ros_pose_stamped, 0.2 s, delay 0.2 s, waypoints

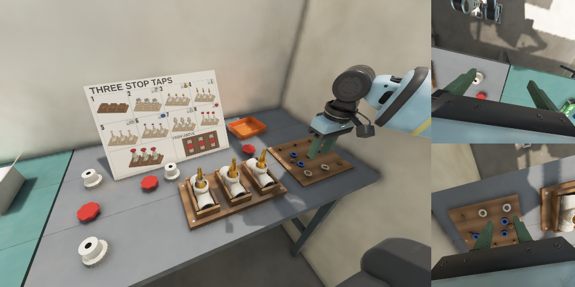R 463 -469 904, 0 1 -100, 1 100 1, 42. L 349 260 995, 0 0 -100, 0 100 0, 110. Base. Camera 217 -32 1248, 73 -29 -62, -37 -93 0
right_pose: {position: {x: 0.4633, y: -0.4687, z: 0.9038}, orientation: {x: 0.003, y: 1.000, z: 0.003, w: 0.001}}
right_gripper: {position: 0.0424}
left_pose: {position: {x: 0.3488, y: 0.2602, z: 0.9953}, orientation: {x: 0.000, y: 1.000, z: 0.000, w: 0.000}}
left_gripper: {position: 0.1100}
base: {forward: 0.0000, left: 0.0000, turn_left: 0.000}

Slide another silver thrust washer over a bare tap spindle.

right_pose: {position: {x: 0.4577, y: -0.5171, z: 0.8838}, orientation: {x: -0.003, y: 1.000, z: 0.001, w: 0.000}}
left_pose: {position: {x: 0.3489, y: 0.2597, z: 0.9955}, orientation: {x: 0.000, y: 1.000, z: 0.000, w: 0.000}}
base: {forward: -0.0001, left: 0.0003, turn_left: 0.000}
